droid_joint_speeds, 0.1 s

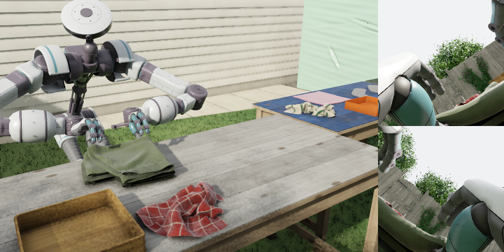R joints 88 68 -87 141 -41 -84 90, 660 -255 882, 84 -22 -49, 51 5 86, 57, tips 22 19 153, 30 96 154, 5 96 154. L joints 96 36 -89 126 -36 -72 88, 715 -70 882, 83 -23 -50, -46 20 -86, 58, tips 20 -18 153, 30 -96 155, 6 -97 154. Torso joints 299. Base. Camera 1826 -777 1383, -71 62 -33, 66 75 -2

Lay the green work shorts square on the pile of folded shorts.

[-0.02, 0.01, -0.05, 0.07, -0.05, -0.07, -0.02, 0.52, 0.000, 0.000, 0.000, 0.000, 0.000, 0.000, 0.000, 0.000, 0.000, -0.04, 0.04, 0.00, 0.10, -0.03, -0.05, -0.03, 0.51, 0.000, 0.000, 0.000, 0.000, 0.000, 0.000, 0.000, 0.000, 0.000, 0.002, 0.000, 0.000, 0.00]
